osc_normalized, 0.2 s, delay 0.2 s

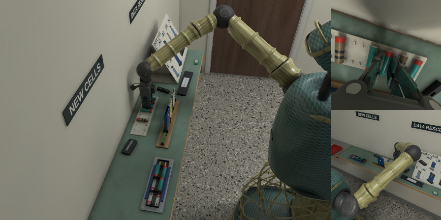R 839 -211 878, 0 1 -100, -3 -100 -1, 17. Base. Camera 512 1038 1981, 13 -73 -67, -99 -16 -2

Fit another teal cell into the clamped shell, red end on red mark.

[-0.007, 0.023, 0.124, 0.002, 0.001, 0.014, 0.85, 0.000, 0.000, 0.000]
